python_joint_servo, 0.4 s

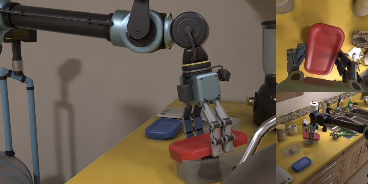R joints -49 16 97 -2 79 144, 732 544 77, 13 12 -98, 99 -8 12, 96. Camera 1247 146 304, -90 40 -17, 40 91 -1
arm.servo_j([-0.864, 0.277, 1.695, -0.028, 1.386, 2.505])
arm.gripper.move(0.096)

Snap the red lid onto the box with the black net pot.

arm.servo_j([-0.869, 0.310, 1.690, -0.044, 1.412, 2.509])
arm.gripper.move(0.087)
